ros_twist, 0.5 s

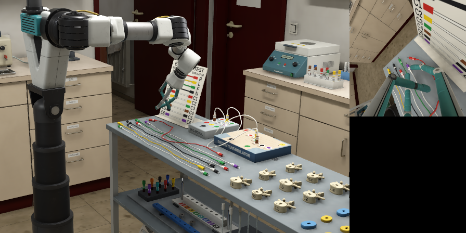R 615 130 93, -16 58 -80, 22 -77 -60, 43, tips 0 53 154, 14 7 200, -13 7 199. Base. Camera -838 -1829 763, 60 75 -28, 79 -62 2

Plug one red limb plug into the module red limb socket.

twist: {linear: {x: 0.023, y: 0.022, z: -0.072}, angular: {x: 0.02, y: 0.00, z: -0.09}}
gripper: {position: 0.043}
thumb: {thumb_x: 0.000, thumb_y: 0.000, thumb_z: 0.000}
index: {index_x: 0.000, index_y: 0.000, index_z: 0.000}
middle: {middle_x: 0.000, middle_y: 0.000, middle_z: 0.000}
cmd_vel: {linear: {x: 0.000, y: 0.000}, angular: {z: 0.000}}
